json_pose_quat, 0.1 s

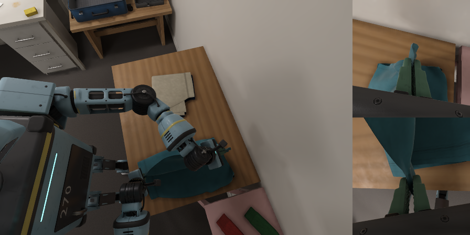R 294 20 919, -1 25 -97, 34 -91 -24, 8. L 668 124 1010, 68 22 -70, 28 -96 -4, 3. Base. Camera 453 10 1763, 1 35 -94, 100 -2 0
{"right": {"position": [0.294, 0.020, 0.919], "rotation": [0.126, -0.977, -0.173, -0.019], "gripper": 0.008}, "left": {"position": [0.668, 0.124, 1.010], "rotation": [0.071, -0.914, -0.123, -0.379], "gripper": 0.003}, "base": [0.000, 0.000, 0.000]}

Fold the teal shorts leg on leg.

{"right": {"position": [0.293, 0.031, 0.919], "rotation": [0.126, -0.973, -0.194, -0.016], "gripper": 0.005}, "left": {"position": [0.664, 0.150, 1.011], "rotation": [0.083, -0.912, -0.142, -0.377], "gripper": 0.000}, "base": [0.000, 0.000, -0.036]}
